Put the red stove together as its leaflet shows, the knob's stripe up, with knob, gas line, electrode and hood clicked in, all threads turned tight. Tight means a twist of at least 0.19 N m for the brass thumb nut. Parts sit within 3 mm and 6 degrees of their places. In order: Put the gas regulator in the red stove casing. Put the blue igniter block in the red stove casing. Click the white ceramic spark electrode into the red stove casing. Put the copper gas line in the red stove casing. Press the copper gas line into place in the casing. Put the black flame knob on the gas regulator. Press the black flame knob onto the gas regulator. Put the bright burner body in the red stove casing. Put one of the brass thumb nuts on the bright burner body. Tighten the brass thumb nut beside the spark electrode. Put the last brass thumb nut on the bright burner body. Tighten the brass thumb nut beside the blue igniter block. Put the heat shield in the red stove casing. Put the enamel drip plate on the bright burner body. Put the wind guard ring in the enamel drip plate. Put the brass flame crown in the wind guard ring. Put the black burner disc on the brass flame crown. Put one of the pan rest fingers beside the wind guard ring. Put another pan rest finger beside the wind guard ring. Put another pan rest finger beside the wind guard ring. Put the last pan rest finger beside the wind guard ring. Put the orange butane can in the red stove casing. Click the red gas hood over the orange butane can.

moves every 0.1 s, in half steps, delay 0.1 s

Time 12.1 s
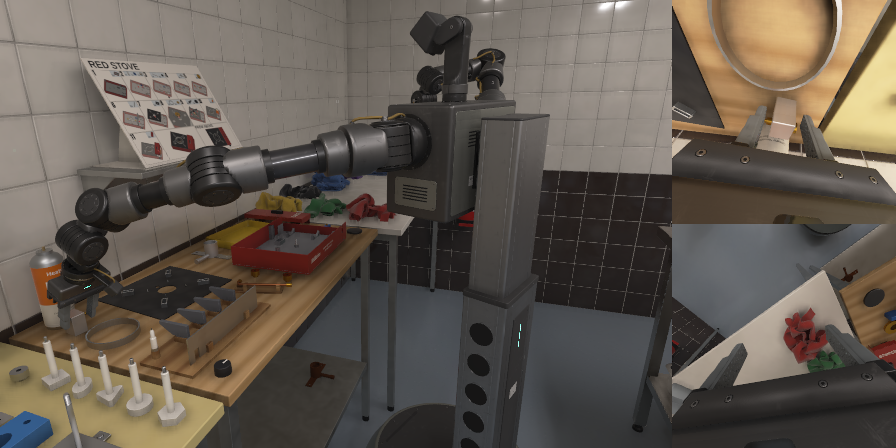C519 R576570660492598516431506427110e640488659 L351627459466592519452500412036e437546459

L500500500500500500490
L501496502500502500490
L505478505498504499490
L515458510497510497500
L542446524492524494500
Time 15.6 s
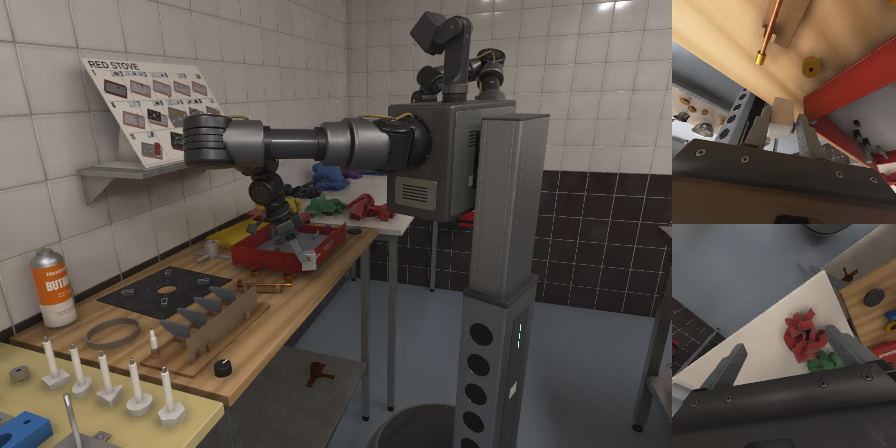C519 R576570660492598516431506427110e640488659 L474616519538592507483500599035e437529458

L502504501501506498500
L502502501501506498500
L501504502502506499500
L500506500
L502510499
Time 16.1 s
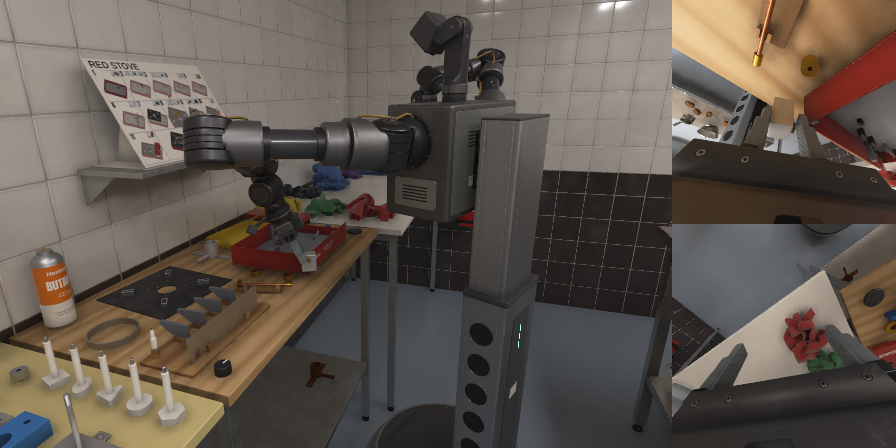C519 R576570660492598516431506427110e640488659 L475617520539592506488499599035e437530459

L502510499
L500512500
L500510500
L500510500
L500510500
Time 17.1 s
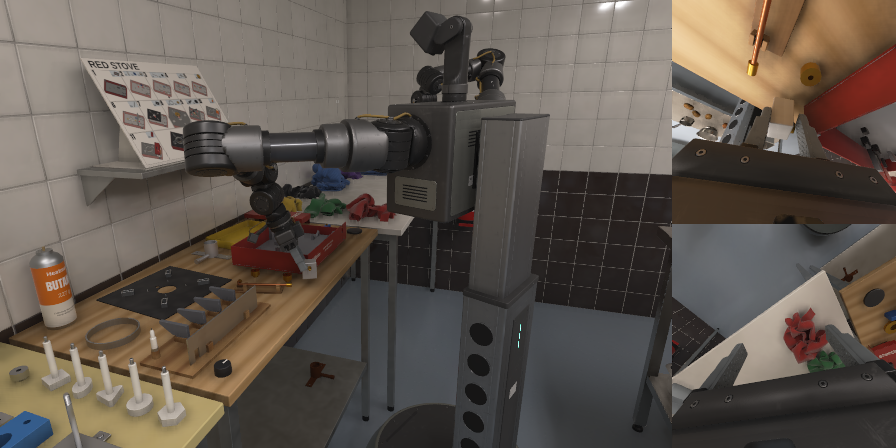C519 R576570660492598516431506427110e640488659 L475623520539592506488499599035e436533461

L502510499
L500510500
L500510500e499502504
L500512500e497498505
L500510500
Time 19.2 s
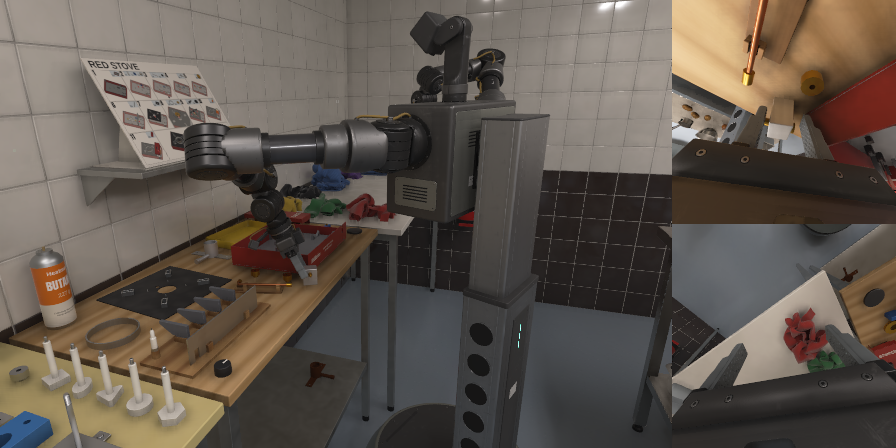C519 R576570660492598516431506427110e640488659 L475627520539592506488499599047e436534462

L490454492495516505500
L491464488491536511500
L492478486487552512500
L494484487484560511500
L497488490488566508500e493468595
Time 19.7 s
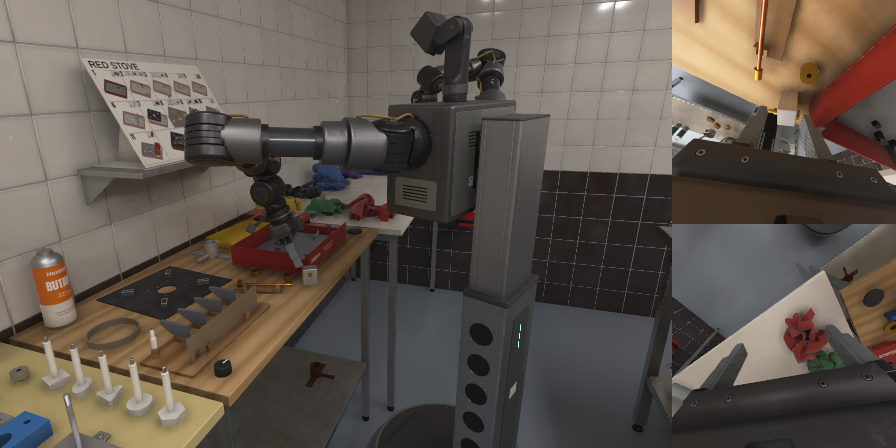C519 R576570660492598516431506427110e640488659 L472618517533594491513505599047e434526472

L503490495492568502500
L506492498497570497500
L511494503500570494500
L513496509504570491500
L516498512505568488500
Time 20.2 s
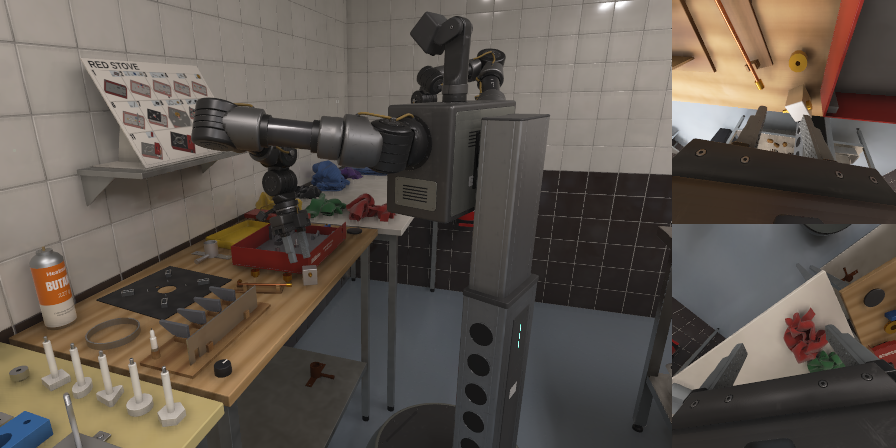C519 R576570660492598516431506427110e640488659 L474616517521594472566508575047e434522490

L516500514504564491500e507492564
L516504512500560494500e509484572
L513506511498552494500e517476576
L513510511498546494500e519488569
L512516507497536497500e511500557
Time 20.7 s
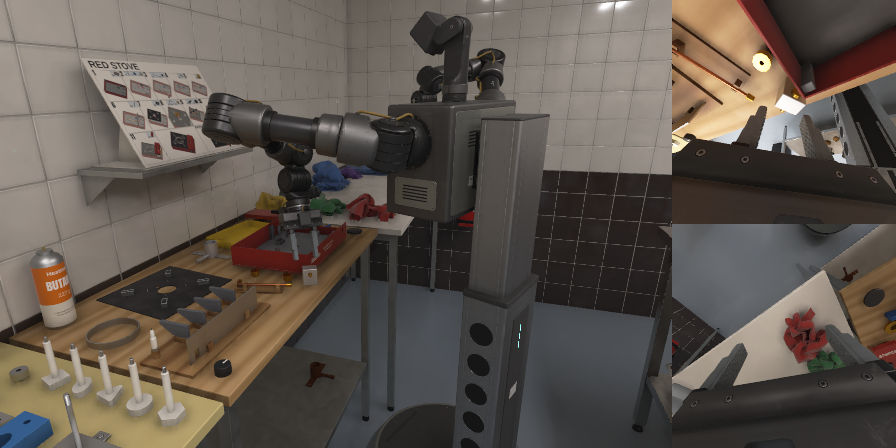C519 R576570660492598516431506427110e640488659 L477617520511593464594501533047e437519507

L509524502497526497500
L504518499498514499500
hold
hold
hold
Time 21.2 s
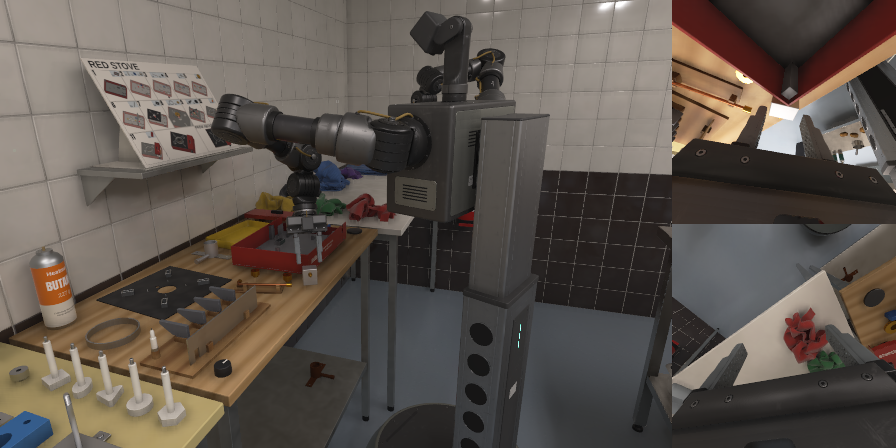C519 R576570660492598516432506427110e640488659 L479620520507592461599500517047e438521513

L501516496502504499513
L497530490502506499500
L497536488502506499500
L498528492
L501516498
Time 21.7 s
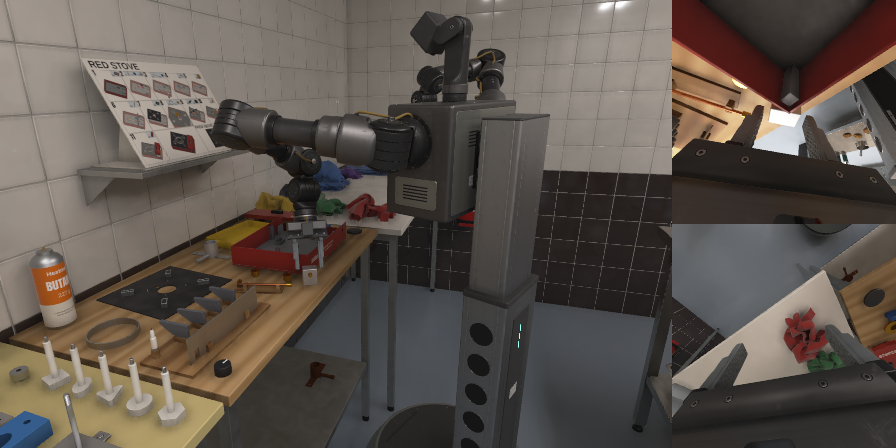C519 R576570660492598516431506427110e640488659 L478625519506592462599500514060e437527513

L502506499
hold
hold
hold
hold
hold
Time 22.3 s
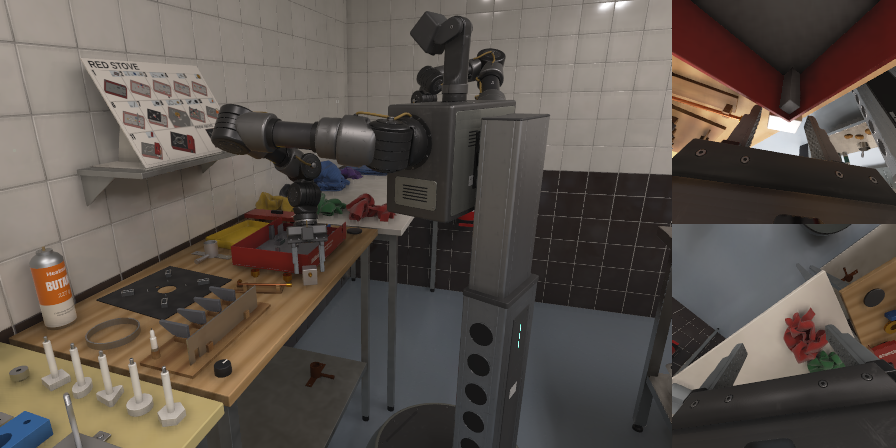C519 R576570660492598516431506427110e640488659 L478627519506592462599500514060e437527513

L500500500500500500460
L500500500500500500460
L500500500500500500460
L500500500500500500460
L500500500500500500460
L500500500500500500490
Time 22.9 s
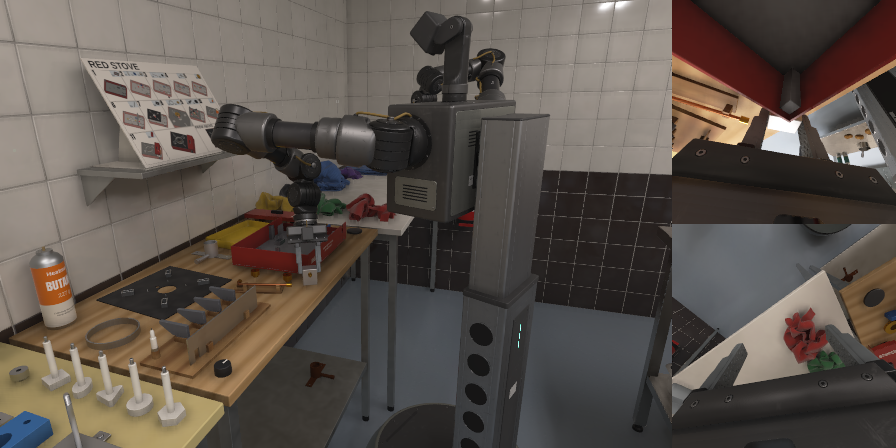C519 R576570660492598516431506427110e640488659 L478627519506592462599500514040e437527513

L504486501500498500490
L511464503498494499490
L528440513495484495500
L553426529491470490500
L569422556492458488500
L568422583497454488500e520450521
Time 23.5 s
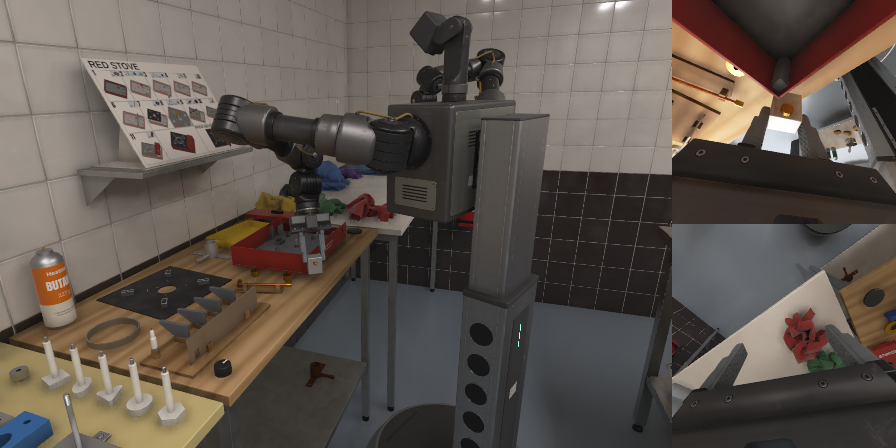C519 R576570660492598516431506427110e640488659 L486615522515591460596497528040e439518514

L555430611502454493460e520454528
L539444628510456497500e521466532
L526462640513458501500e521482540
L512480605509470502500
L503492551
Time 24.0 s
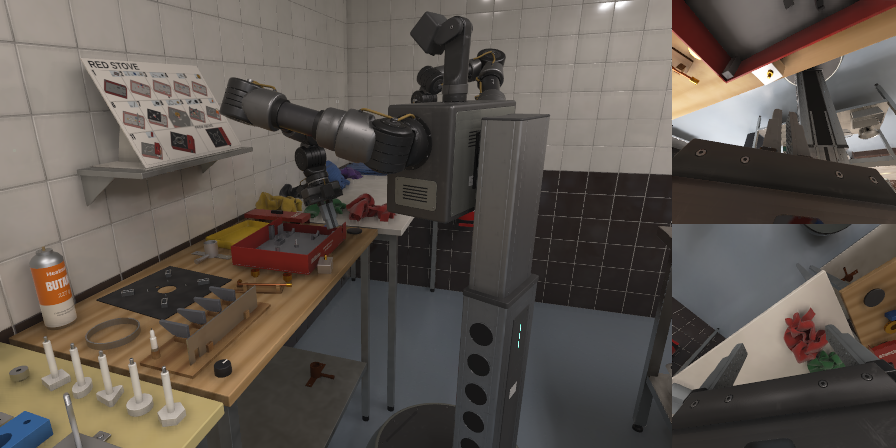C519 R576570660492598516431506427110e640488659 L496601551530592474579491560000e444511523

hold
hold
L494508485503484503540
L487516475506468509540
L479526460511452509540
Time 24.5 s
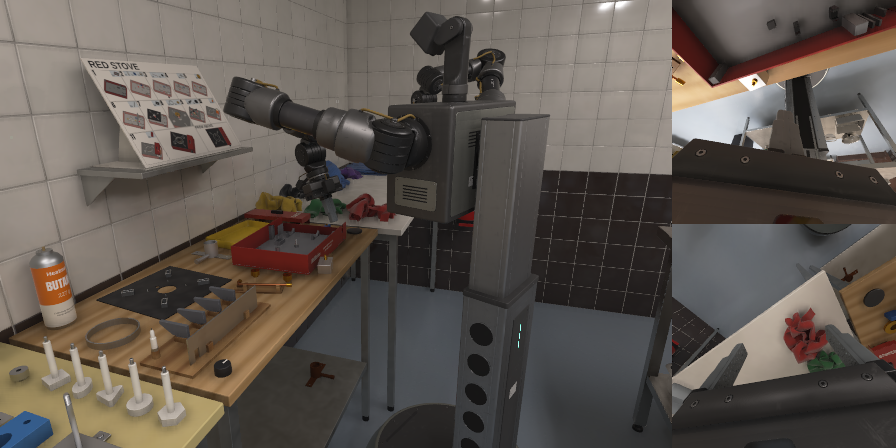C519 R576570660492598516431506427110e640488659 L496602553531592478574492567002e442512519

L475530453513444511540
L474538449515440508540
L476542450514442505530
L478542458513448501500e483544399
L480542464510454499500
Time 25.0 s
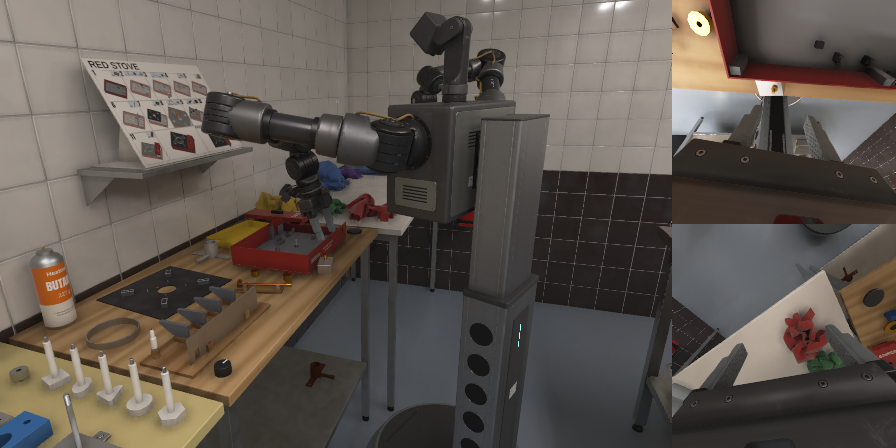C519 R576570660492598516432506427110e640488659 L490610542529596502536487592068e434522493

L486544473508464500500
L491542482506476498500
L495528491504488499500
hold
hold
